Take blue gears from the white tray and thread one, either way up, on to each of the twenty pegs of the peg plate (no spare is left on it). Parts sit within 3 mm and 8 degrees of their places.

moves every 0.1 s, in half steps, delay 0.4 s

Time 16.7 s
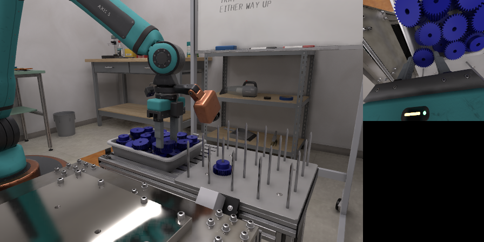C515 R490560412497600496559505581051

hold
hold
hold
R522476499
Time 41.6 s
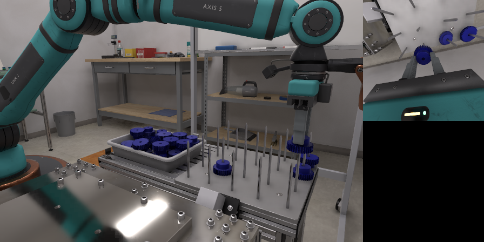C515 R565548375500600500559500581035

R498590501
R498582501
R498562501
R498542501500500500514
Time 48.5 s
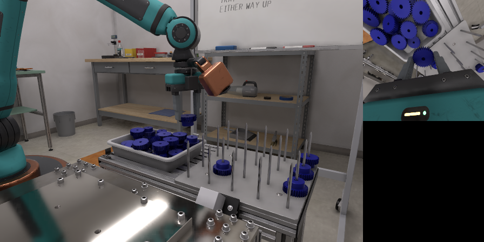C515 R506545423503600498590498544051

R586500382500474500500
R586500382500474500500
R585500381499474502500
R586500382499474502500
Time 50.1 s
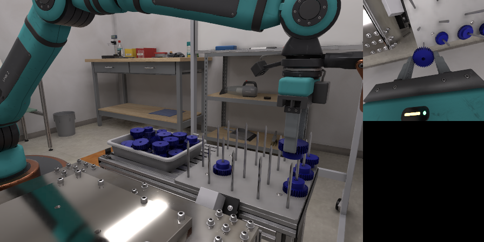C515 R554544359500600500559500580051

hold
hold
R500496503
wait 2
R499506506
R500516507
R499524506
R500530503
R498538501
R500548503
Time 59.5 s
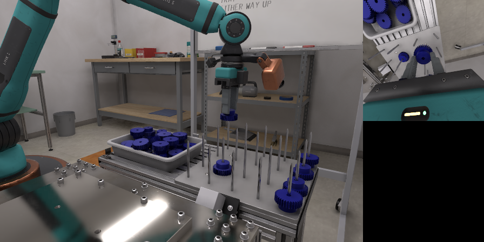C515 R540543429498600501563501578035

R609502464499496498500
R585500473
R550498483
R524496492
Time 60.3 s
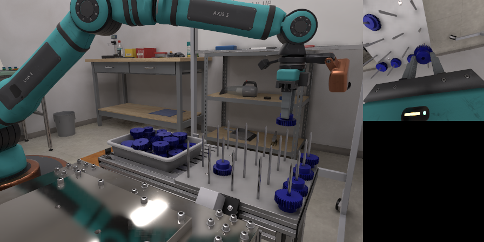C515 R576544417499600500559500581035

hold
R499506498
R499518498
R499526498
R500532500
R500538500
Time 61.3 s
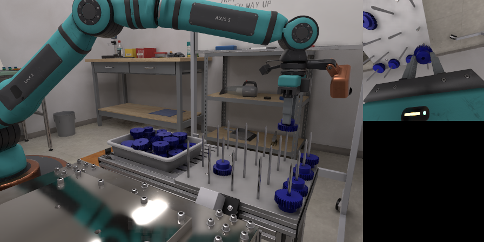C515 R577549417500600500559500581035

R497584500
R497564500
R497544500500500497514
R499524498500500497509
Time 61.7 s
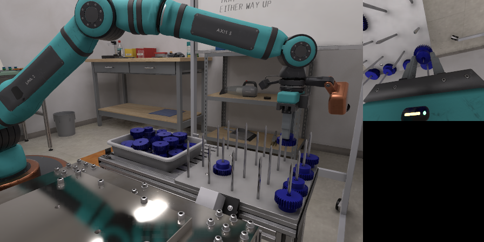C515 R577561417500600500559500581035

hold
R500502500500500500500
hold
R498496501
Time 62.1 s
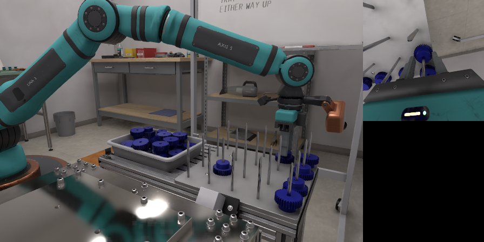C515 R577571417500600500559500581045

hold
hold
hold
R499468498
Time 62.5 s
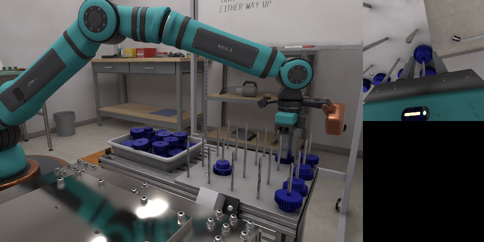C515 R577573417500600500559500581044

R499434498
R497394500
R491376502500500500515
R464382512500496500500
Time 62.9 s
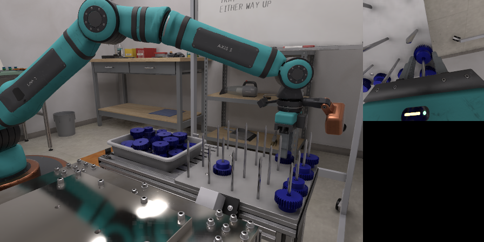C515 R577572417500600500559500581044

R431402524500492500500
R397438538503488500500
R377466545503484500500
R366486548504482499500
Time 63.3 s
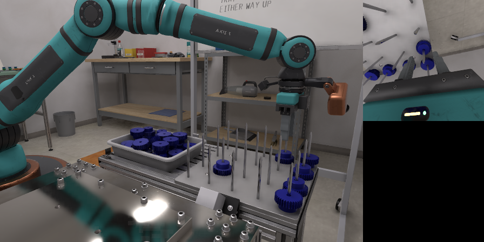C515 R576557417500600500559500581058

R362494549504480499500
R360496548504478500500
R360498550504478500500
R361498549504480500500
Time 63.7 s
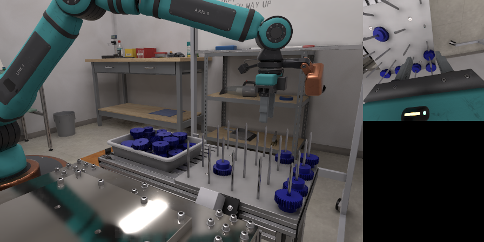C515 R560547423500600501553499585059

R361498548504480500500
R361500548503480501500
R362502548503480501500
R361506550503480501500
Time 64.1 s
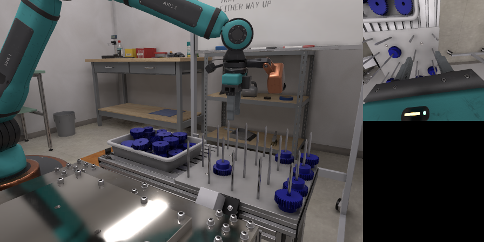C515 R537547431501600503542497590059

R361506550504480501500
R363508549504478501500
R362508547504478501500
R362510549504480501500
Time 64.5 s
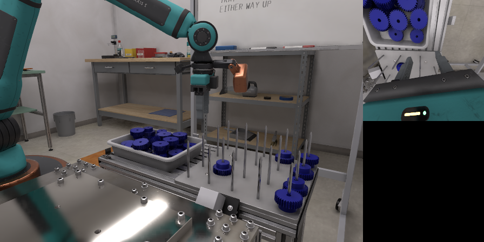C515 R515547439501600505532495595059

R361510548504480501500
R363510548504480501500
R368510547504480501500
R389508540504486499500
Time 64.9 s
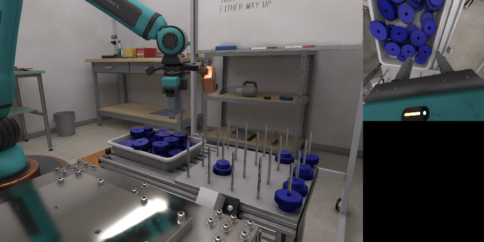C515 R492549448500600507520493598059

R413506530502490500500
R447502517
R473500508
hold
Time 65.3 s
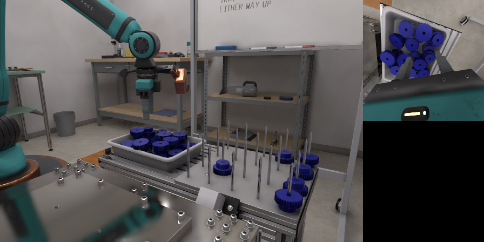C515 R470551456499600509509491599059

hold
hold
hold
hold
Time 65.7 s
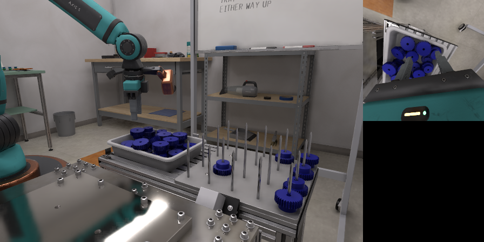C515 R462552459499600509506491599059

R500524504
R500550506
R499566508
R498564506502500500500
R496552504
R498540504
R498524502
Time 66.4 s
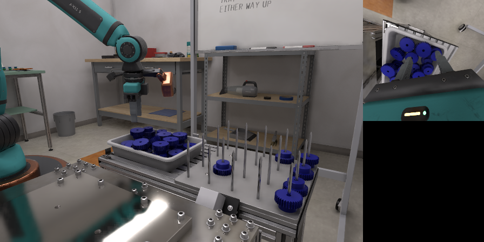C515 R462555459499600509506491599059

hold
hold
R498498500500500500484
hold
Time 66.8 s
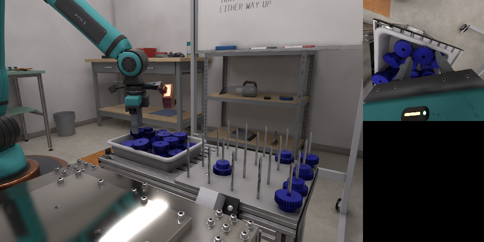C515 R462565460498599510506490599059

hold
hold
R498494500
R498478500
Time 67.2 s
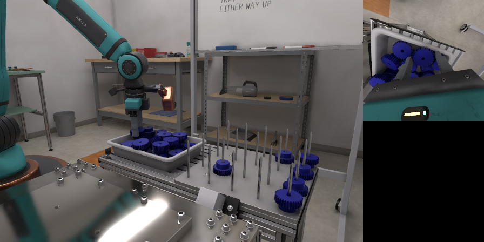C515 R462567460499599510506490599052

R498456500
R502432498500502500500
R506414496498506500500
R517416489498508500500
R525430484498508500500
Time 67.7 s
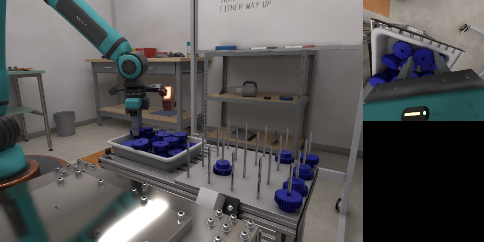C515 R461566460498599510506490599051

R523454486
R513476491500504500500
hold
hold
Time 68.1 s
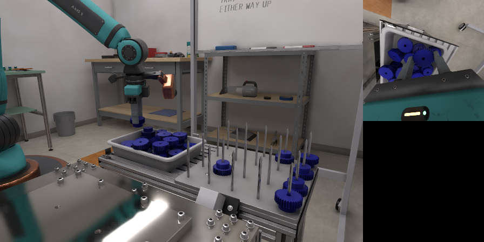C515 R462554460499600509508491599051

hold
R521486487498504500500
R545474474498508500500
R577468456498512500500
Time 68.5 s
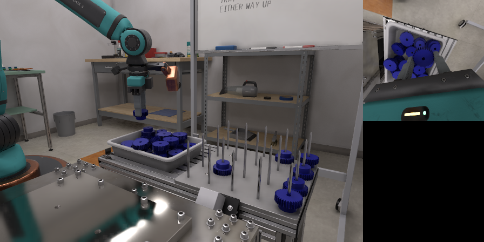C515 R466549458499600509511491599051

R599470445498516500500
R613478437496518501500
R618486433496518501500
R618494433496518499500
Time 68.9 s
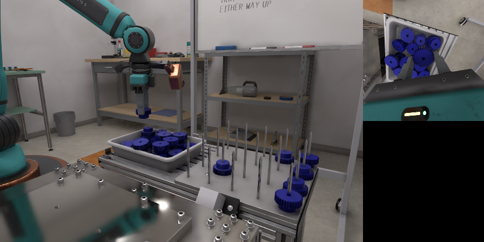C515 R470546455499600509514492599051

R619498431496518499500
R620500432496518499500
R620500433496518499500
R619500431496518499500
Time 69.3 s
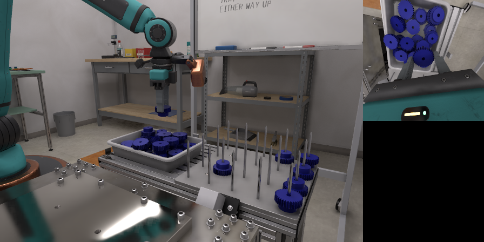C515 R488543445499600507523493597051

R620498431496518499500
R620498432496518500500
R620500430497518499500
R618500432497518497500
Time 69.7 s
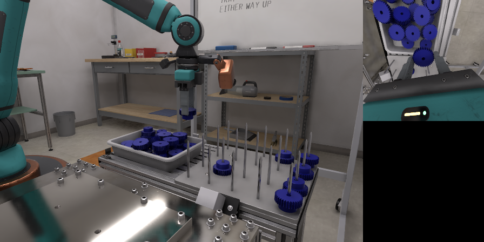C515 R508543434499600505533495594051

R620500431496518497500
R618500433496518500500
R621500433496518500500
R618500433496520500500
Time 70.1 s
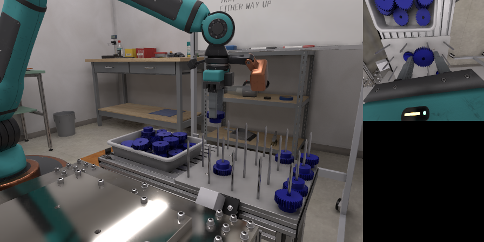C515 R529544423499600504543497590051

R613498436496518498500
R594498446497514499500
R574498459
R543498474499504498500
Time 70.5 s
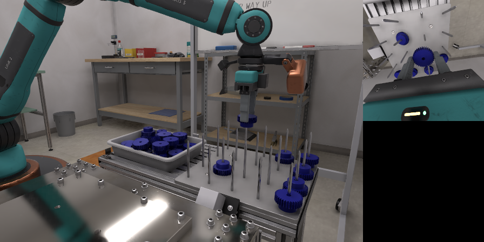C515 R549544412499600502552499585051

hold
hold
hold
hold
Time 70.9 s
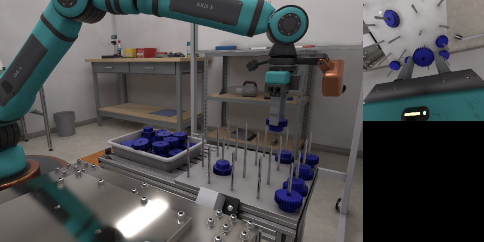C515 R564544403499600500559500581051

hold
hold
R500506500
R500518500
R500526500
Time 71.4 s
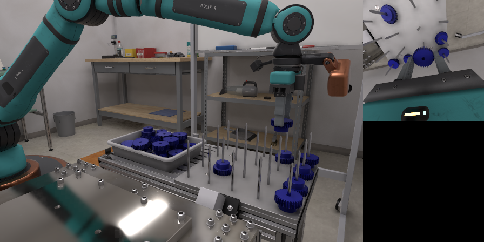C515 R566544402500600500559500581051

R498530501
R498538501
R498552501
R498572501
R498586501
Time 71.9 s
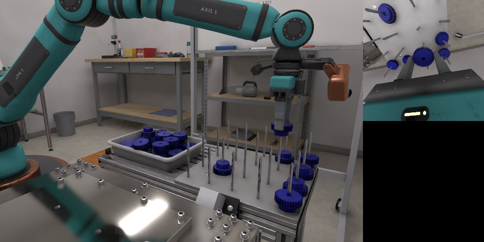C515 R566548402500600500559500581051

R498588501
R497580500
R497560500
R497544500500500500514
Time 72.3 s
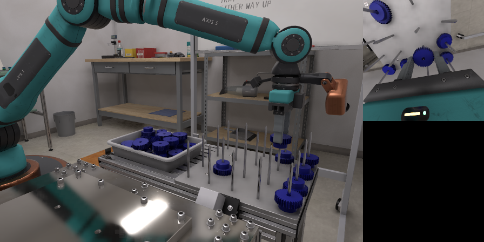C515 R566557402500600500559500581051

R500522500500500500508
R500508500
hold
hold
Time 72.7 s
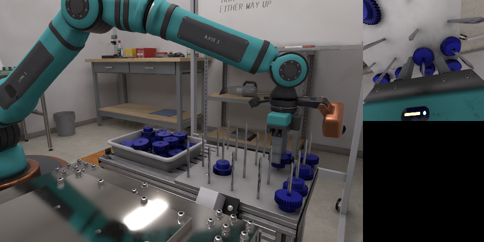C515 R566570402500600500559500581053

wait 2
R497468500
R497438500
R498398501
R494380505500500500485
R473386520
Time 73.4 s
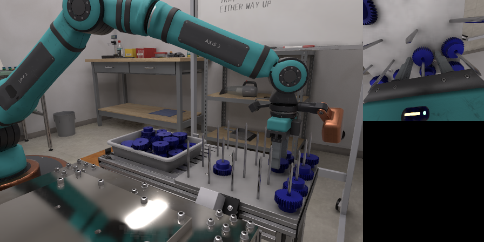C515 R566572402500600500559500581059

R444402538
R414436558
R397464570497500500500
R389486578
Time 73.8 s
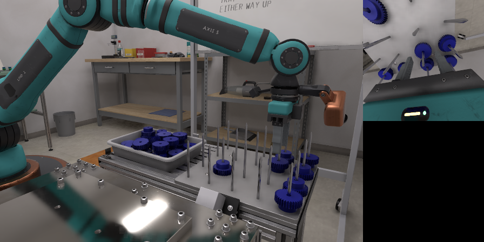C515 R566560402500600500559500581046

R386494581
R382496580
R382498580
R384498581
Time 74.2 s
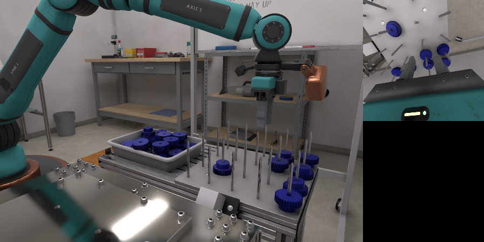C515 R554547410500600500559500581044

R383500581498500501500
R383500581
R382502579
R384504578
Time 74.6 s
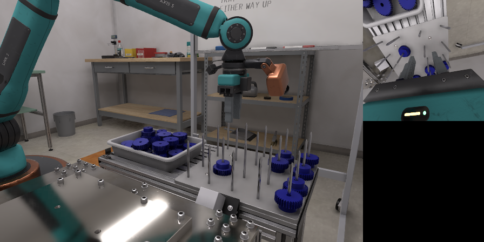C515 R536547423501600499559501581044

R383508581500500500500
R383508581
R383508581498500501500
R385508579
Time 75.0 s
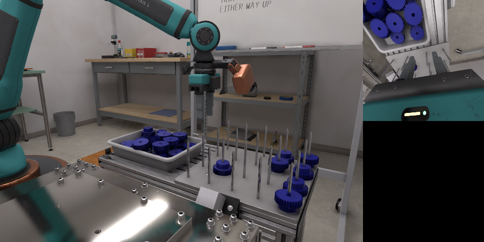C515 R517548437500600498559502581044

R385510579
R386510578500500500500
R390510573
R406508561500500500500
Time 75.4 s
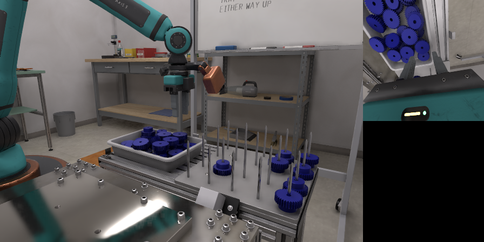C515 R498549450501600497559502581044

R427506549
R455502529
hold
hold
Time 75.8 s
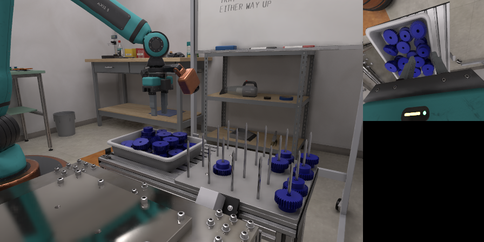C515 R479551463501600496559503581044

hold
hold
hold
hold
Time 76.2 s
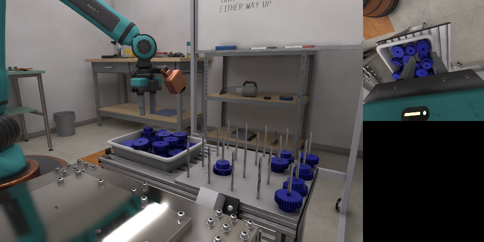C515 R470552469501600496559503581044

R499524498
R499550496
R499566496
R499562496
R498550497
R498538497
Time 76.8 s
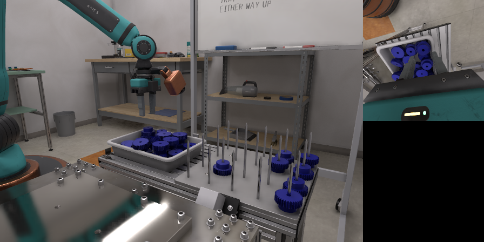C515 R470554469500600496559503581044

hold
R497510500
hold
R498498501500500500482
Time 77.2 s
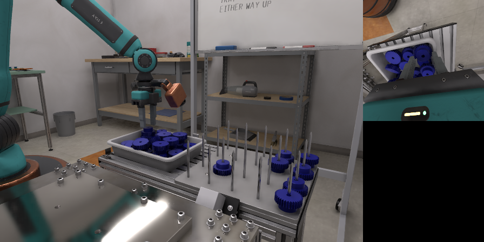C515 R470564469500600496559503581044

hold
hold
hold
R499494498
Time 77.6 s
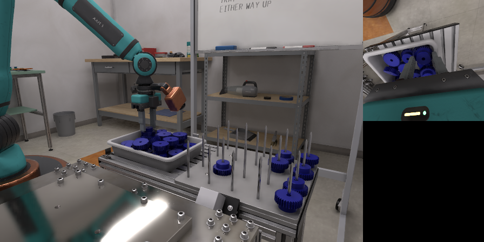C515 R470567469500600496559503581044

R499478498
R499458498
R500432497
R505416494
R513414484
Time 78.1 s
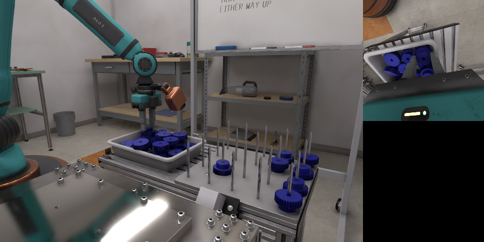C515 R470566469500600496559503581035

R518426477
R516454481
hold
R502490496
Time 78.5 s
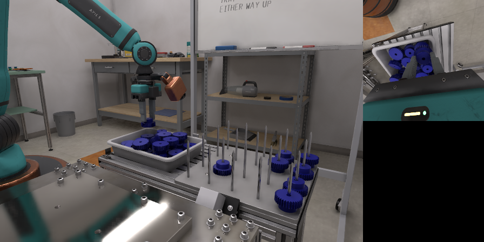C515 R470556468500600496559503581035

hold
hold
hold
R516484481
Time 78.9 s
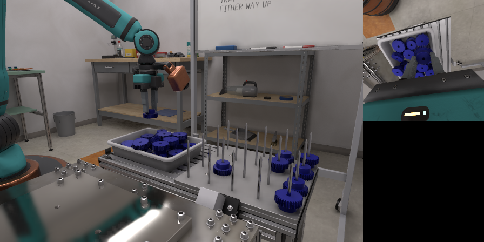C515 R473549466500600496559503581035

R537472462502500499500
R561466435
R576470417
R588478406
R592486402500500500500
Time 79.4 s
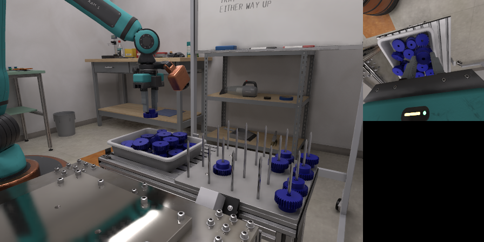C515 R473548465500600496559503581035

R594492401
R594496401
R594498401502500499500
R594500401
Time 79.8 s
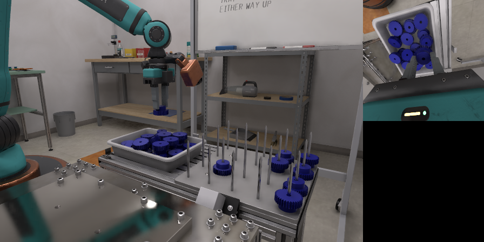C515 R485543453500600497559502581035

R595500399
R594500398
R593500400
R593498400
